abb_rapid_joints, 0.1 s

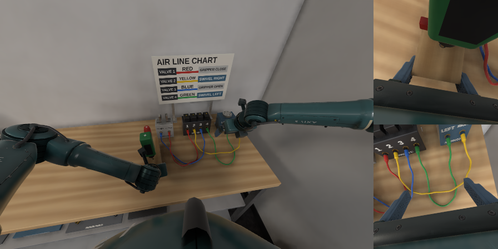R joints 102 44 -115 108 -114 55 -117, 533 -168 161, 48 10 -87, 20 -98 0, 109. L joints 75 37 -118 123 -156 86 -58, 407 168 35, 57 19 -80, 32 -95 0, 70. Torso joints 504. Base. Camera 114 5 561, 76 4 -65, 5 -100 0
T_ROB_R: MoveAbsJ [101.6,43.8,-115.0,108.1,-114.2,55.0,-117.2], vmax, fine, tool0;
T_ROB_R: g_MoveTo 109.5;
T_ROB_L: MoveAbsJ [75.2,37.2,-117.6,123.3,-155.6,85.8,-58.0], vmax, fine, tool0;
T_ROB_L: g_MoveTo 70.0;
Set_torso [503.8];
Set_base [0.0,0.0,0.0];

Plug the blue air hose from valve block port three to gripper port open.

T_ROB_R: MoveAbsJ [101.5,43.8,-115.0,108.0,-114.1,54.9,-117.3], vmax, fine, tool0;
T_ROB_L: MoveAbsJ [75.2,36.2,-117.0,122.1,-154.7,85.9,-58.0], vmax, fine, tool0;
T_ROB_L: g_MoveTo 60.0;
